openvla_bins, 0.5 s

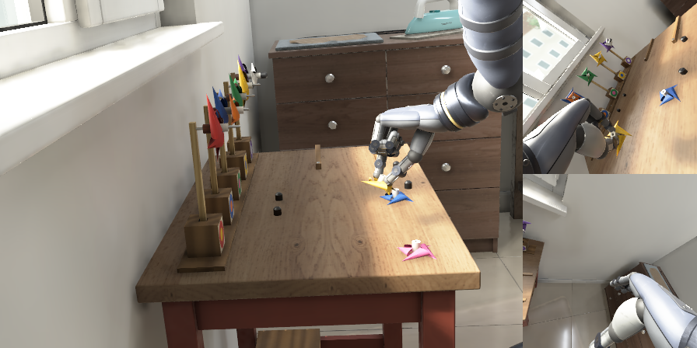R 373 -518 1525, 8 95 29, -76 -13 64, 96, tips 15 -12 123, 21 106 124, 4 106 125, -13 107 122, -28 104 102. L 191 -2 998, -38 87 31, 65 49 -58, 1, tips 15 -35 125, 16 -56 126, 7 -45 64, -10 -42 58, -22 -42 52. Base. Camera 393, -8 -95 -29

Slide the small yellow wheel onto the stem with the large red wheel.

128 128 128 128 128 128 255 128 128 128 128 128 128 128 128 128 128 128 128 128 128 128 85 106 104 128 112 201 1 128 128 128 128 128 128 128 128 128 128 128 128 128 128 128 128 128 128
